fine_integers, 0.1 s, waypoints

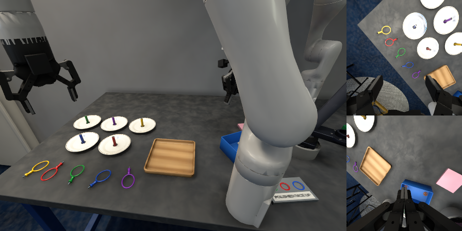R 237 120 182, 11 28 -96, -26 -92 -29, 0. L 493 568 248, 0 0 -100, 0 -100 0, 85. Camera 21 623 418, 60 -62 -51, -73 -69 -2
23666,11997,18222,-28190,4036,-966,0,49301,56844,24771,31408,-14,-4,8540

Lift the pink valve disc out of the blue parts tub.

19430,13671,14446,-26859,5311,-1293,0,49295,56844,24781,31416,-13,2,8540
